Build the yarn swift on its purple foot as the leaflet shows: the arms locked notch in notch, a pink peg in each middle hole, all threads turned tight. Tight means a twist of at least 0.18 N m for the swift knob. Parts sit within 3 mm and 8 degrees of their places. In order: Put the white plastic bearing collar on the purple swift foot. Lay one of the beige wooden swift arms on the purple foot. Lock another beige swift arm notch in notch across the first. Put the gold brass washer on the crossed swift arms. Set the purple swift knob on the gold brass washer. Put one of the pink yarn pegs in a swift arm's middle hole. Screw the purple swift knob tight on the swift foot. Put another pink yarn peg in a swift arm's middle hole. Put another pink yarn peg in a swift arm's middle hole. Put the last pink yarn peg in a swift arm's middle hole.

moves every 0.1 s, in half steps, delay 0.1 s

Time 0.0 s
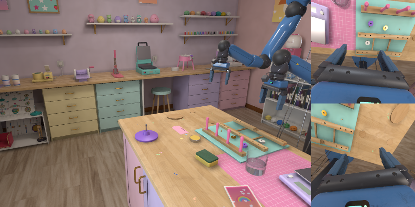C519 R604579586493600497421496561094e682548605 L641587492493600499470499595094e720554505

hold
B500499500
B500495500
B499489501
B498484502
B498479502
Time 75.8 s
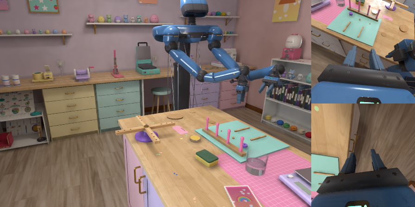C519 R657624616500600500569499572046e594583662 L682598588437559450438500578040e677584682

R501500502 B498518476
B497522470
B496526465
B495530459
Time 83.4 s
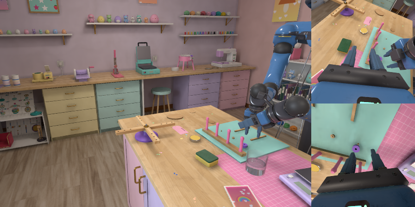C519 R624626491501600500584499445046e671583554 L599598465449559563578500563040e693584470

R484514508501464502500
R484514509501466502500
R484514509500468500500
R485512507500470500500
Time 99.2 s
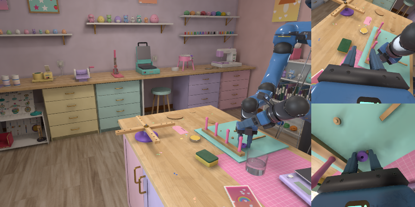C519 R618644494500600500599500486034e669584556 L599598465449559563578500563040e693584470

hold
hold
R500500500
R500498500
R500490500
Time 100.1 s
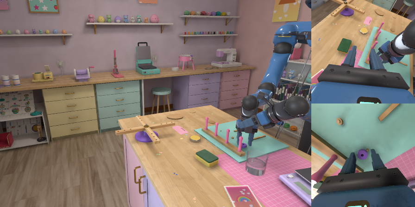C519 R618639494500600500599500485045e669584556 L599598465449559563578500563040e693584470

R501466502
R500474500
R500482500
hold
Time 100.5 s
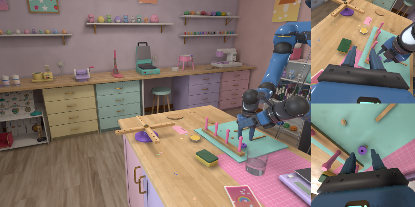C519 R618633494500600500599500485045e669583555 L599598465449559563578500563040e693584470

R500498500
hold
hold
R501510502
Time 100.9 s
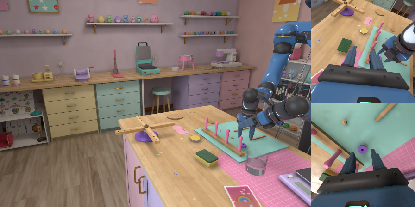C519 R618632494500600500599500485045e669583555 L599598465449559563578500563040e693584470

R499522503
R496532501
R496536499
R498536501
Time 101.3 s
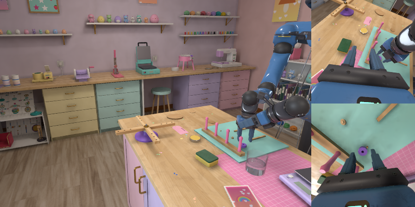C519 R617637495500600500599500485045e669583556 L599598465449559563578500563040e693584470

R500530500
R500520500
R500510500
hold
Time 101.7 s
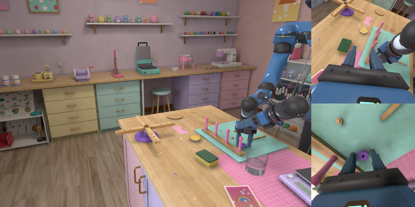C519 R617643495500600500599500485045e669583556 L599598465449559563578500563040e693584470

R502502499
R502500499500498500460
R500500500500498500460
R500498500500500500460
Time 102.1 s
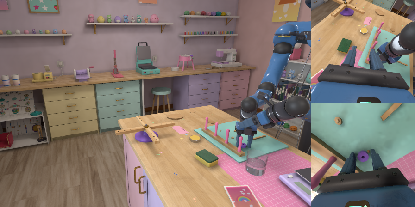C519 R617644494500600500599500486044e669583556 L599598465449559563578500563040e693584470

R498498501500502500463
hold
hold
hold
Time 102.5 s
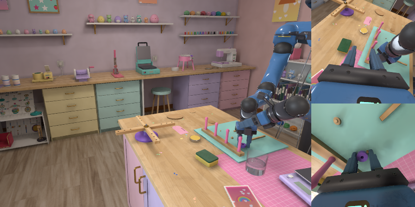C519 R617644494500600500599500486035e669583555 L599598465449559563578500563040e693584470

hold
hold
hold
hold
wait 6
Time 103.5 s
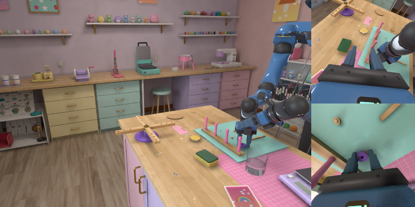C519 R617644494500600500599500486035e669583556 L599598465449559563578500563040e693584470

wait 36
R501498502500500500511
hold
hold
hold
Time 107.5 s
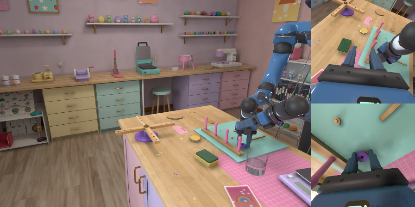C519 R617644494500600500599500486042e669583556 L599598465449559563578500563040e693584470

hold
hold
R502498499
R502492499
R500482500
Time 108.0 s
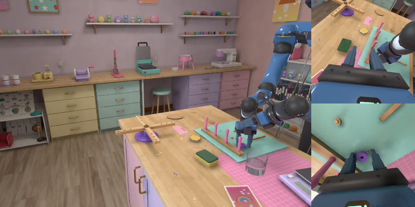C519 R617643495500600500599500485046e669583556 L599598465449559563578500563040e693584470

R500472500
R500464500
R500462500
R500466500
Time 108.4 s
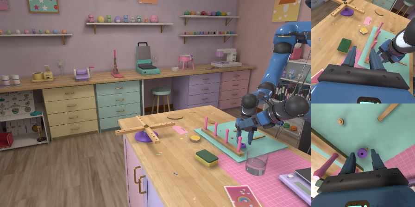C519 R617637494500600500599500485046e669583555 L599598465449559563578500563040e693584470

R501474502
R501482502
hold
hold
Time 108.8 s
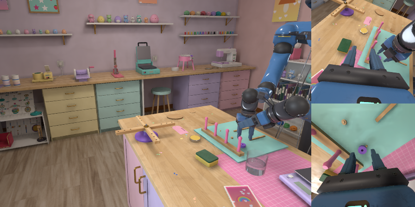C519 R617632495500600500599500485046e668583555 L599598465449559563578500563040e693584470

hold
hold
R500502500500506500500
R498506501500514500500
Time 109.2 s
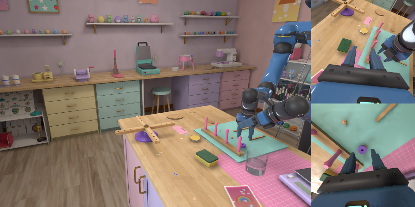C519 R617632495500600500599500484046e668583555 L599598465449559563578500563040e693584470

R498510501500522500500
R498514501500528500500
R498522501500526500500
R500530500500520500500
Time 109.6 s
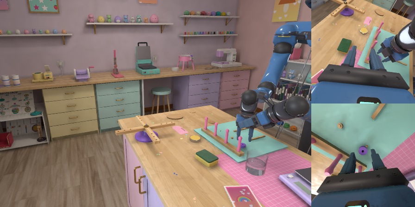C519 R616635495500600500595500468046e668582555 L599598465449559563578500563040e693584470

R500534500500512500500
R500534500
R500526500
R500516500
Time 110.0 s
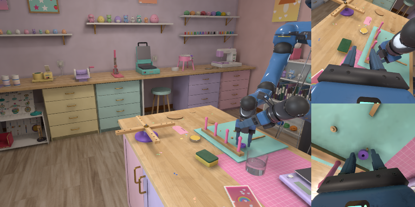C519 R616643495500600501592500461046e668582555 L599598465449559563578500563040e693584470

hold
hold
R503500501500500500460
R503500501500500500460
R500500500500500500460
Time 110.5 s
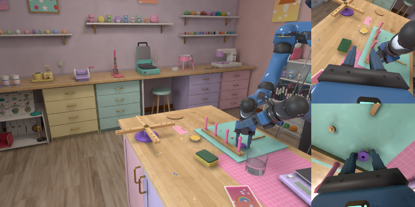C519 R616644495500600500592500461046e668582555 L599598465449559563578500563040e693584470

hold
R500498500
hold
hold
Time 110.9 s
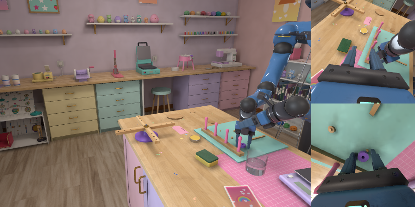C519 R616644495500600500592500461046e668582555 L599598465449559563578500563040e693584470

hold
R500500500500500500461
hold
hold
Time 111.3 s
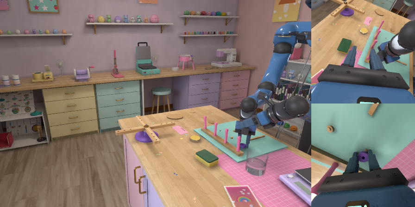C519 R616644494500600500592500461029e668582555 L599598465449559563578500563040e693584470

hold
hold
hold
R501490502 L504508505500494500500
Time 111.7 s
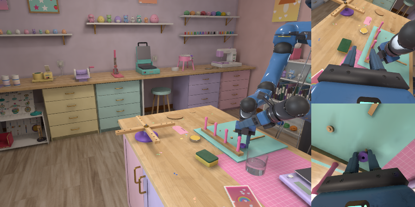C519 R616644494500600500592500461029e668582555 L599598465449559563578500563040e693584470

R501478502500498500500 L509518508500488500500
R500466500500494500500 L517530513500482500500
R500456500500486500500 L523538518501476502500
R500452500500474500500 L527546518503472501500
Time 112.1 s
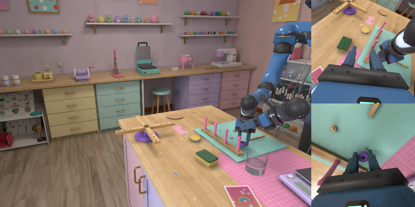C519 R616638495500600500593500464029e668582555 L601603467443559557571501571040e701595476

R499454503500464500500 L528548520503470501500
R495458504500458500500 L528548520501470502500
R493462504500454500500 L530550520501470502500
R493464504500450500500 L530550520503468501500
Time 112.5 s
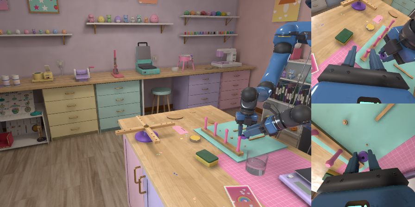C519 R615628495500600500600500492029e667581555 L608613471430557543553500585040e715608487

R491466505500450500500 L527548518503468501500
R489468506500452500500 L527546516501472502500
R488470508500452500500 L525542517501474502500
R484470509500450500500 L519534513501480502500
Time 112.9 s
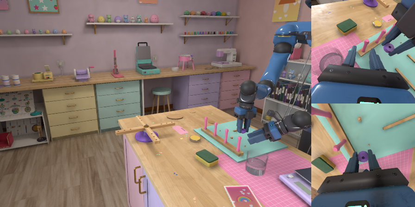C519 R613621496500600500595500530029e665579555 L614624475421556526531500595040e728616497

R482470510500450500500 L513522508501486502500
R480474511500452500500 L508510504
R479476513500452500500
R477476514500450500500
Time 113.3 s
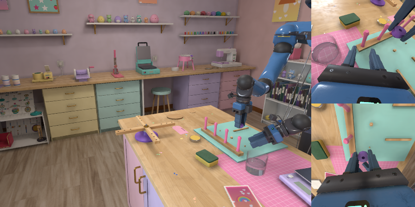C519 R610616499500600500580500560029e663577555 L617628476419555519523500597040e733618500

R475478515500450500500
R475482515500450500500
R475482515500450500500
R473484515500452500500
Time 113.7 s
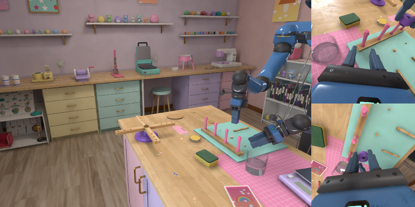C519 R604611502500600500547500588029e658573556 L617628476419555520523499597040e733618500

R472488516500452500500
R472490516500454500500
R474490517500460500500
R479492513499470503500
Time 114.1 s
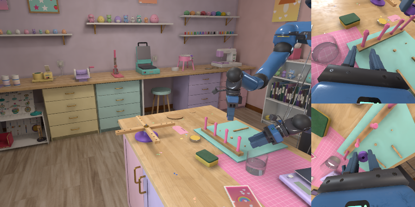C519 R598608506501600500513500599029e655569558 L617628476419555520523499597040e733618500

R484496509499482503500
R491498505500492500500
hold
hold
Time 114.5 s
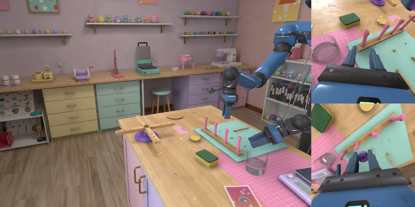C519 R595607508500600500501500600029e653568558 L617628476419555520523499597040e733618500

hold
hold
R501500502500498500500 L489502504
L473506509497500499500
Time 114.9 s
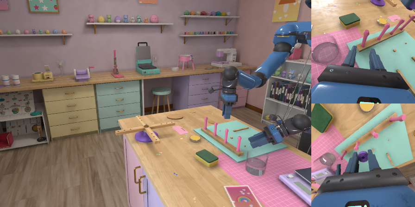C519 R595607508500600500500500600029e654568558 L616629476419555520523499597040e732617500

L460512511
L451516512
L453516511
L461514511499498498500
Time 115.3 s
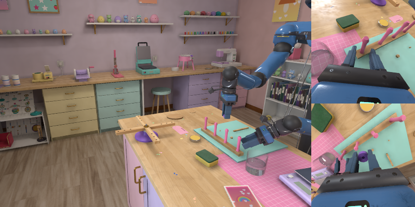C519 R595607508500600500500500600029e654568558 L606632479419556519523500597040e725615499

L473510507
L485506505498500501500
hold
hold
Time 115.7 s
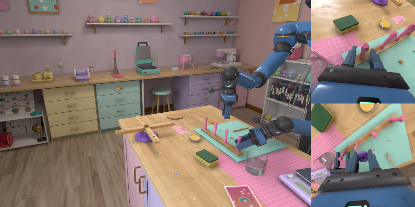C519 R595607508500600500500500600029e654568558 L602634480419556518523501597040e722614499

L500498500500500500460
hold
L500500500
hold
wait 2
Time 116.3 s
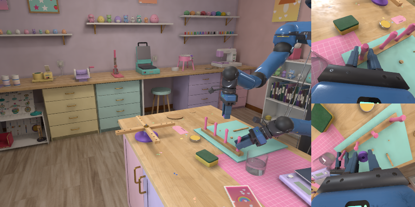C519 R595607508500600500500500600029e654568558 L601634480419556518523501597015e722614498

hold
hold
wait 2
L502492499
L502484499
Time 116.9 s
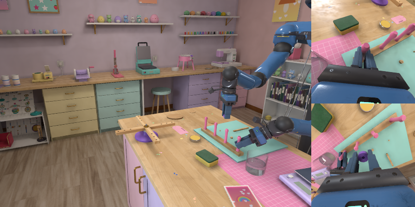C519 R595607508500600500500500600029e654568558 L601633480419556518523501597012e722614498

L500474500
L500464500
L500454500500502500500
L497446497500504500500
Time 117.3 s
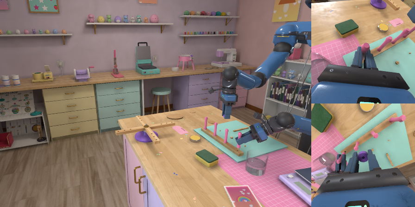C519 R595607508500600500500500600029e654568558 L602627480419556518523501597012e721614498

L490436489500508500500
L485430482500512500500
L480426471503514501500
L473428463503514501500
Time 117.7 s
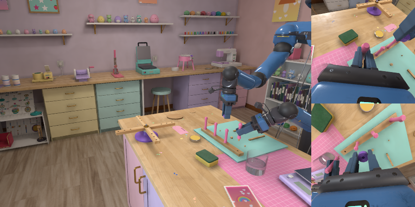C519 R595607508500600500500500600029e654568558 L598611476421556525531501595012e712608492

L470436455501514502500
L470446455500514500500
L476458466500510500500
L484472476500506500500
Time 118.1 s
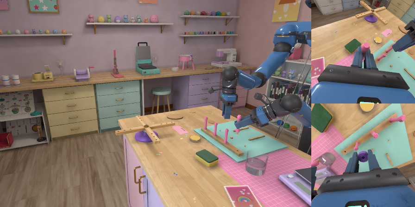C519 R595607508500600500500500600029e654568558 L592599467424555533540500592012e701598482

L492486488
hold
hold
hold
hold
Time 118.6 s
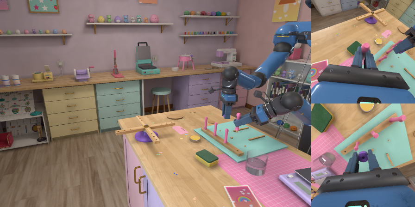C519 R595607508500600500500500600029e654568558 L591597466424555534541500591012e699596481

L500502500
hold
hold
hold
B500498500
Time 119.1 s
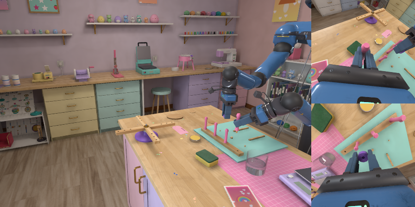C519 R595607508500600500500500600029e654568558 L591597465424555534541500591012e699596481

B500493500
B499486500
B499478501
B499471501
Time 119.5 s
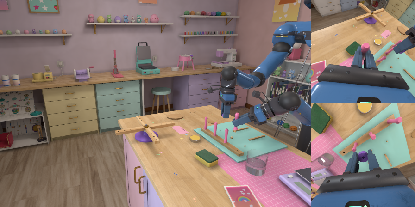C519 R593607512500600500500500600029e652568564 L589597470424555534541500591012e698596486

B499464501
B499458501
B498453502
B498448502
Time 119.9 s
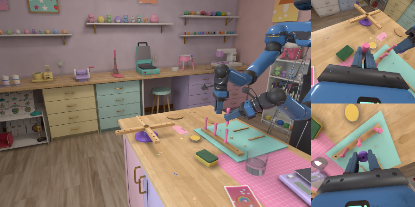C519 R588607527500600500499500600029e647568576 L584597485424555534541500591012e694596498

B498442502
B498439502
B498435502
B498433502
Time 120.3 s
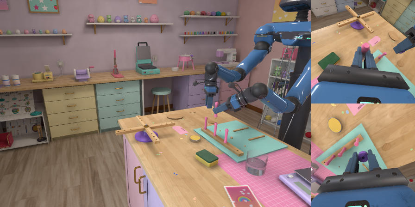C519 R579607554500600500499500600029e637568606 L575597512424555533540500592012e684596529

B497431502
B497431502
B498431503
B498431503
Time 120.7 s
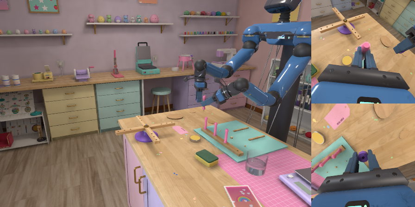C519 R569607583500600500498500600029e627568634 L566597540423555533539500592012e674596558

B498433502
B498435502
B498438502
B498442502
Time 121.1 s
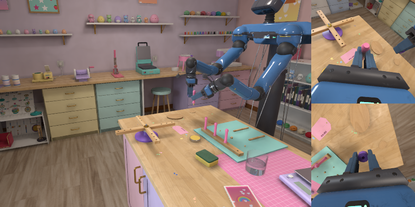C519 R560607606500600500497500600029e619568655 L557597564423556532539500592012e667596579

B498447502
B498452501
B498457501
B499463501
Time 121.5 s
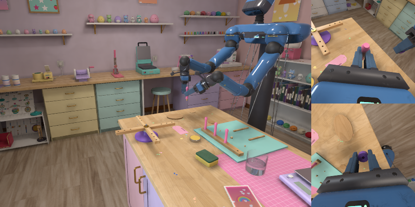C519 R553607627500600500497500600029e611568677 L550597585423555532538500592012e659596601

B499470501
B499478501
L503500497501500502500 B499485501
B500492500
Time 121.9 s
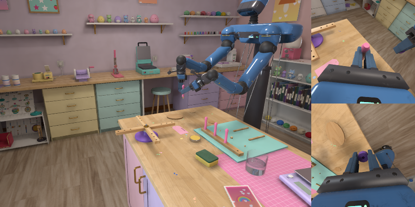C519 R549607639500600500497500600029e606568690 L546597596423555531538500592012e655596614

B500497502
B500496506
L499500498 B500491513
B500486520
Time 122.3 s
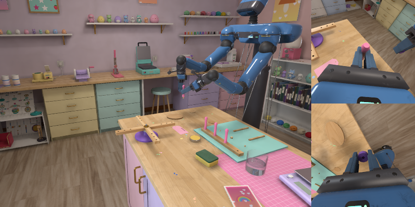C519 R549607637500600500494500600029e605568691 L547597595422555530536500593012e655596617

B500481526
B501477532
B501473539
B501469545
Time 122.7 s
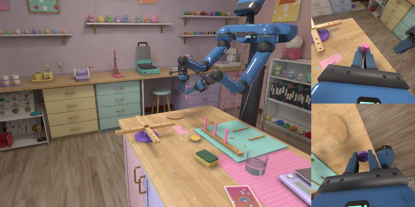C519 R552607632500600500485500599029e603568690 L555597589419555522527500596012e660596621

B502465551
B502461556
B502458560
B503454565
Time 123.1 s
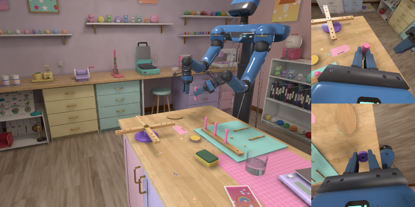C519 R560607622500600500468500595029e599568688 L569597580417555508510500600012e667596630

B504451569
B503450573
B504448576
B504446578
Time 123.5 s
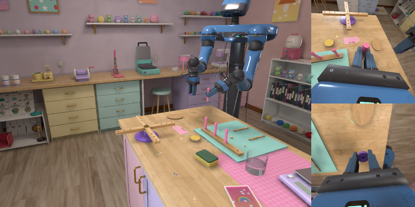C519 R571607611500600500448500585029e595568684 L589597572417555489487500599012e674596643

B504445579
B504444581
B504443582
B504443582
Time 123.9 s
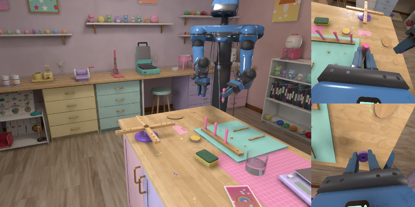C519 R586607602500600500428500569029e591568679 L614597570422555469463500593012e678596659

B505443582
B505444581
B504445579
B503447576
